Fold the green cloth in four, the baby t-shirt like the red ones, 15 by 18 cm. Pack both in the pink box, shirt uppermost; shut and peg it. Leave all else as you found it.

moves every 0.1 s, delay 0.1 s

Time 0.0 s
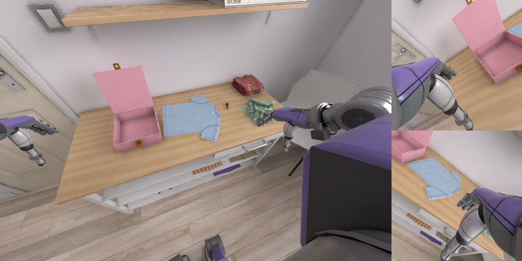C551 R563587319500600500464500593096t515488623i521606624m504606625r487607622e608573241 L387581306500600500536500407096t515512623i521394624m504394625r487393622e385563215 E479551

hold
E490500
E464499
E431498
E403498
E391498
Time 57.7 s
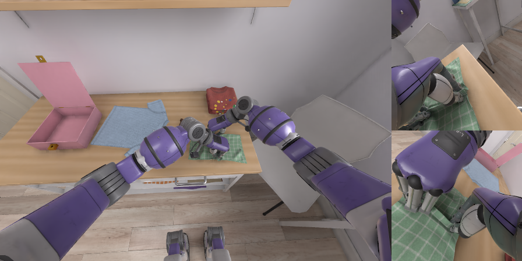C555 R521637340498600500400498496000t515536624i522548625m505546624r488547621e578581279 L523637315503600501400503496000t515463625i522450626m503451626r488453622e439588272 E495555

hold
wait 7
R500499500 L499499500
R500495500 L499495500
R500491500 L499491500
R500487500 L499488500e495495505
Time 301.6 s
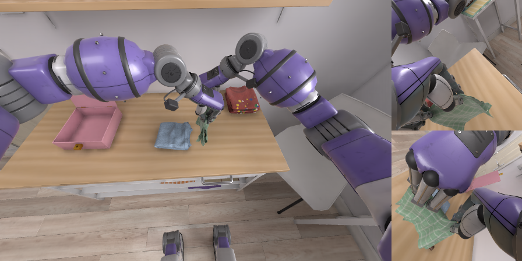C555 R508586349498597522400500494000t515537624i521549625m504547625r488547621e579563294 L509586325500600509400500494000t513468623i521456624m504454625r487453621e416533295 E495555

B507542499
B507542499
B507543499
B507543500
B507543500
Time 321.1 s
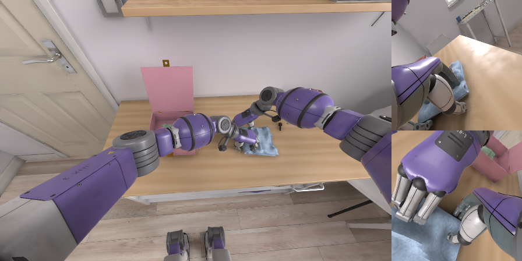C555 R557636347524597500403524501040t515519624i521575625m504574625r488575622e594558286 L556636323524597500403524500040t515481624i521426625m504426625r488425622e463572288 E495555

R500501500t500503500i500497500m500497500r500497500 Lt500496500i500503500m500502500r500503500
R500503500t500505500i500495500m500495500r500494500 Lt500494500i500505500m500505500r500505500
Ri500495500m500495500 Lr500505500
R501502500t500504500i500495500m500495500r500494500 L501502500t500495500i500505500m500505500r500505500
R501502500t500503500i500495500m500495500r500494500 L501502500t500496500i500505500m500505500r500505500
R501502500t500504500i500495500m500495500r500494500 L501502500t500496500i500505500m500505500r500505500
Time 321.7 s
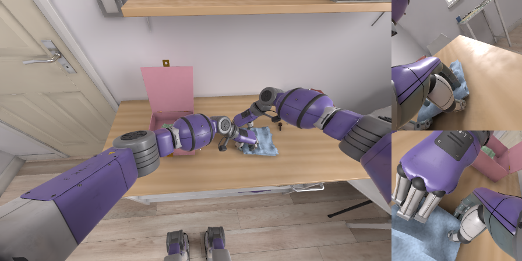C555 R557637347524597500403524501028t515525624i521567625m504567625r488566622e594558286 L557636322524597500403524500027t515475625i521433625m504432625r488432622e463572287 E495555

R501502500t500504500i500495500m500495500r500494500 L501502500t500496500i500505500m500505500r500505500
Rt500504500i500495500m500495500r500494500 L501503500t500495500i500505500m500505500r500505500
R502502500t500505500i500495500m500495500r500494500 L501503500t500495500i500506500m500505500r500505500
Rt500505500i500495500m500495500r500494500 Lt500495500i500506500m500505500r500505500
Rt500505500i500495500m500494500r500494500 L501502500t500495500i500507500m500506500r500505500
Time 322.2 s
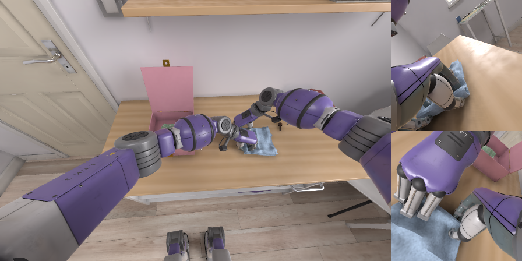C555 R558637347524597500403524501016t515529625i521560626m504560626r487557622e594558286 L557637323524597500403524500015t515469625i521439626m504439626r488440622e464572287 E495555

Rt500506500i500494500m500494500r500494500 Lt500494500i500507500m500506500r500505500
Rt500507500i500494500m500494500r500494499 Lt500494499i500508499m500506499r500506500
Rt500508499i500493499m500493499r500494499 Lt500492499i500509498m500507499r500506500
Rt500504499i500492499m500493499r500495500 L499503500t501496499i500508498m500507499r500506499
Ri500492499m500492499r500497500 Li500504499m500507499r500506499
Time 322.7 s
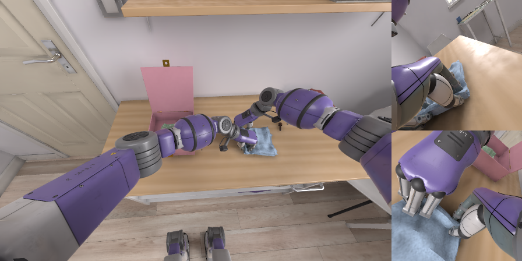C555 R558637347524597500403524501009t515530626i522554626m504553627r487548622e594558286 L558636323525597500403525500008t514468626i522445626m504444627r487447622e464572287 E495555

Ri499492498 Lt502487497i499508498m500504498r500506499
Rt501523493i498489495m500494496 Lt504470489i498516493m501508495
Rt504539484i497481491m501490493 Lt506457479i497525488m501513493
Rt506549474i497475486m501487491 Lt507454474i497527485m501515492
R501501501 Lt507456475i497527486
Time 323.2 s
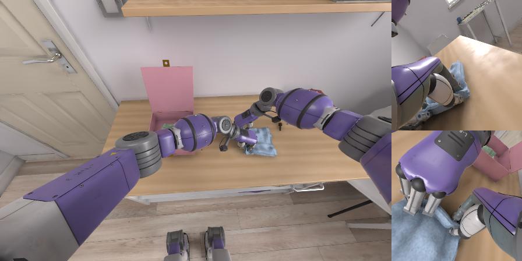C555 R558637347524597500403524501003t515533625i522551626m504551626r487547622e594558286 L558636323525597500403525500002t514464625i521447626m504446626r487450622e464572287 E495555

hold
Lt507456475
hold
hold
hold
Rm498485491
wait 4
R501497500 L499499500
R501492500 L500495500e496494506
R501488501 L501491500
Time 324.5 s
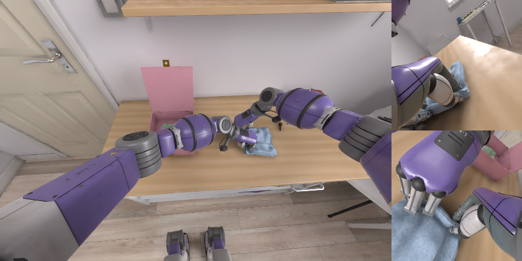C555 R558636346524597500403524501002t516534625i521551626m506551626r487547622e595558286 L557636323525597500403525500002t514463625i521446626m504446626r487450622e463571288 E495555

R501487501 L501488500
R502484501501499500500 L502485500500500501500
R502483500501499501500e508489498 L502483500500500502500
R502482500501500502500 L503482499500499502500
R502482501501500503500 L503482500501499502500
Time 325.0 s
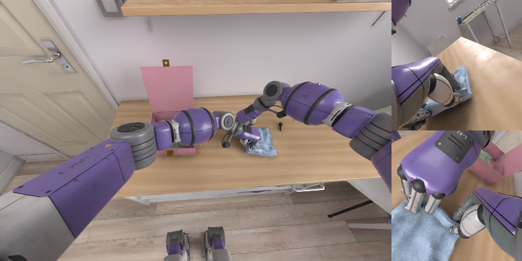C555 R559628346523597501403523500002t516534625i521551626m506551626r487547622e599553285 L558628322523597500403523500002t514463625i521446626m504446626r487451622e461566292 E495555

R502482501501499503500 L503482499501500502500
R502482501501499502500 L502482499500500502500
R502484500501499502500 L502483500500499502500
R502486500 L502485500500499502500
R501488500500500502500 L502487499500500502500
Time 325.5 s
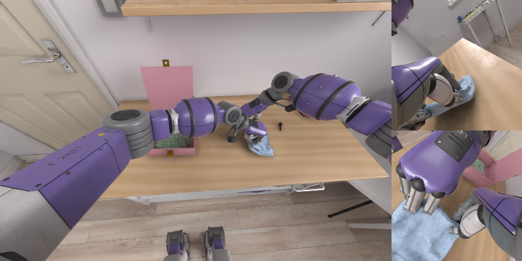C555 R560619347519598503402519499002t516534625i521551626m506551626r487547622e602550283 L559619323519598502402519499002t514463625i521446626m504446626r487451622e461560295 E495555

R501489500 L502489499500500502500
L501494500
R501498501501500500500
hold
R500500500
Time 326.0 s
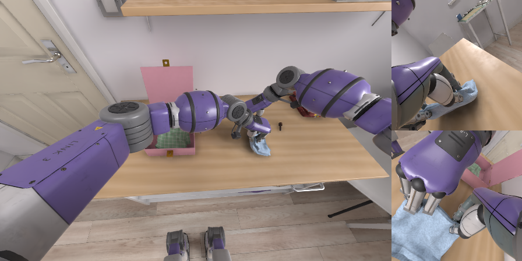C555 R560615347517598504402517500002t516534625i521551626m506552626r487547622e603549282 L560616322517599502401517499002t514463625i521446626m504446626r487451622e461557296 E495555

L500500499
hold
hold
hold
R500494500500499501500 L500494500501499501500
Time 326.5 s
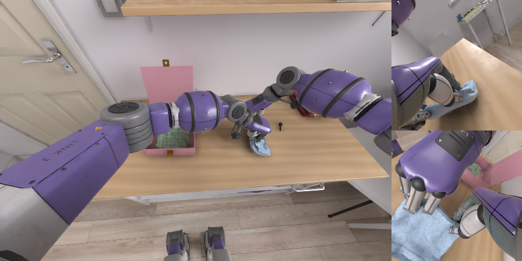C555 R560615347517598504402518500002t516534625i521551626m506552626r487547622e603549282 L560616322517599502401517499002t514463625i521446626m504446626r487451622e461557296 E495555

R499489500501499502500 L500488500
R499485500502499503500 L500484499501499502500
R499484500502499503500 L499484499501499503500
R498481500502499503500 L499482499502499504500e498490504
R497480500503498503500 L498480499502499504500e498494502
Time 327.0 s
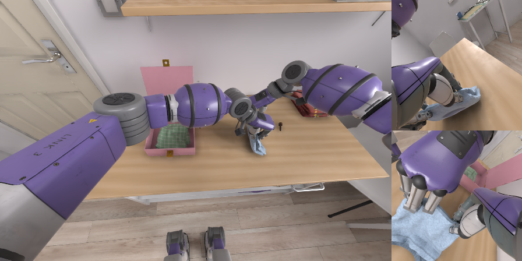C555 R559608347513599507401513498002t516534625i521551626m506552626r487547622e605547281 L559608322513599505401513498002t514463625i521446626m504446626r487450622e460552298 E495555

R496479499503498504500 L498479499502498504500
R496478499503498504500 L497478499502498503500i497528485
R494479499502498504500 L496478499502498504500
R493479500502499504500 L495478499501499504500
R492480500503499504500 L494480499501499504500
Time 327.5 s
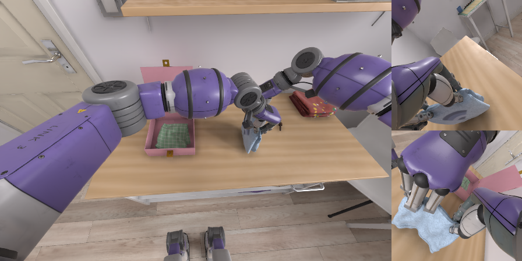C555 R556597346506599512400506495002t516535625i521552626m506552626r487547622e607544279 L557597322506599508400506495002t514463625i521447626m504446626r487450622e459546301 E495555

R492482499503499503500e504492498 L492482499501499503500
R491484499502499503500 L492483499501499503500
R491485499502499503500 L491485499501499503500
R492487500502499503500 L492487499501499503500
R493489500 L493489499
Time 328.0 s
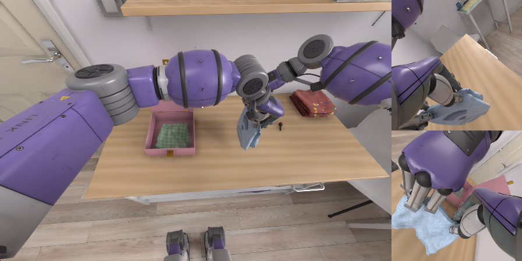C555 R551588346500599517400501494002t516535625i521552626m506552626r487547622e609541278 L553588321501599510400501493002t514463625i521447626m504446626r487450622e456539302 E495555

R496494500 L496493500500500501500
R498498500500500501500 L498497500500500501500
R500500500
hold
hold
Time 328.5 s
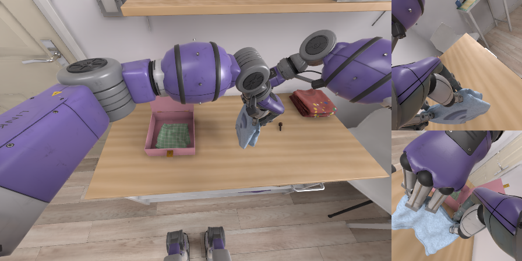C555 R550587346499599517400500494002t516535625i521552626m506552626r487547622e609541278 L552587321499599511400500493002t514463625i521447626m504446626r487450622e455538302 E495555

hold
hold
hold
hold
hold
hold
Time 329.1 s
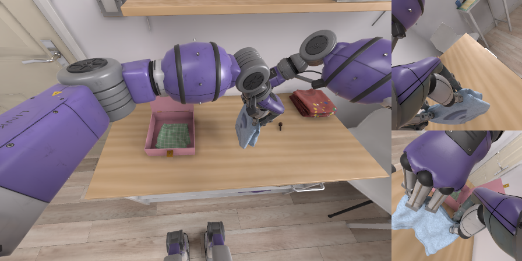C555 R550587346499599517400500494002t516535625i521552626m506552626r487547622e609541278 L552587321499599511400500493002t514463625i521447626m504446626r487450622e455538302 E495555

hold
hold
B500501500
B500506500
B500513500
B501521500
